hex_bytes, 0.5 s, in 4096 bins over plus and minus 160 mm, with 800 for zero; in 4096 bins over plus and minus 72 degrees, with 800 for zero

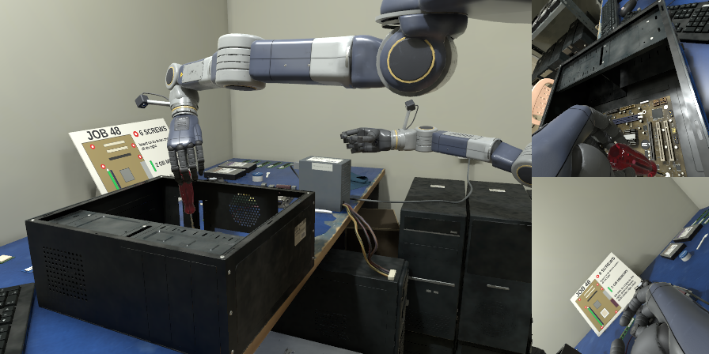R 232 185 1221, -85 5 -52, -52 -1 85, 8, tips 18 31 106, 18 63 108, 7 44 74, -10 40 66, -21 39 60. L -195 225 953, 8 99 12, -3 -12 99, 23, tips 15 -29 124, 21 -68 125, 3 -65 125, -13 -62 121, -28 -65 109. Base. Camera 411, 0 24 97, 100 2 0

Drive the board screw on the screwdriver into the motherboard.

800800800800800800EAE8008008008008008008008008008008008008008008007FF7FF82A800800800EC0800800800800800800800800800800800800800800800800800800
